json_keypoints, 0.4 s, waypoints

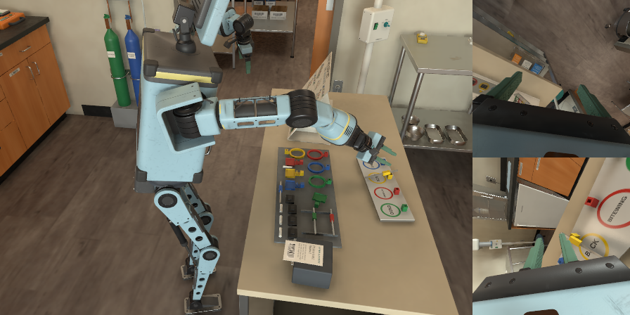R 745 -273 112, 83 -17 -53, -55 -39 -74, 32. L 336 401 245, 8 22 -97, -6 97 21, 110. Base. Camera -44 -1281 992, 16 78 -60, 98 -20 -1
{"right": {"points": [645.4, -252.2, 175.0, 759.5, -262.8, 131.1, 731.2, -283.0, 92.8]}, "left": {"points": [326.8, 374.9, 362.2, 332.7, 464.5, 259.4, 340.3, 337.8, 231.5]}, "base": [0.0, 0.0, 0.000]}

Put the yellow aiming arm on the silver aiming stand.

{"right": {"points": [650.2, -253.0, 170.6, 754.0, -249.1, 104.4, 730.6, -297.1, 88.3]}, "left": {"points": [326.7, 375.0, 362.2, 332.6, 464.7, 259.5, 340.2, 337.9, 231.5]}, "base": [-0.1, -0.1, 0.000]}
